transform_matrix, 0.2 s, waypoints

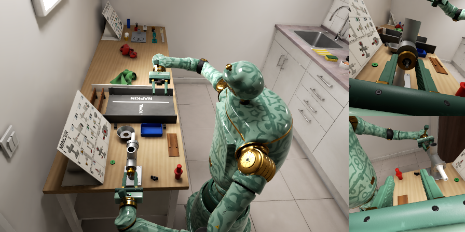R 425 -243 1122, -5 94 -34, 100 5 -1, 50. L 539 134 939, 5 -100 1, -100 -5 0, 34. Base. Camera 439 743 1811, -8 -76 -65, -100 3 8
right matrix: -0.009 0.999 -0.047 0.425 0.338 0.048 0.940 -0.243 0.941 -0.007 -0.338 1.122; gripper: 0.050
left matrix: -0.005 -0.999 0.048 0.539 0.014 -0.048 -0.999 0.134 1.000 -0.005 0.014 0.939; gripper: 0.034
base: 0.000 0.000 0.000

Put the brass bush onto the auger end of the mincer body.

right matrix: -0.009 0.999 -0.047 0.425 0.338 0.048 0.940 -0.243 0.941 -0.008 -0.338 1.122
left matrix: -0.006 -0.999 0.049 0.539 0.014 -0.049 -0.999 0.123 1.000 -0.006 0.014 0.940; gripper: 0.024
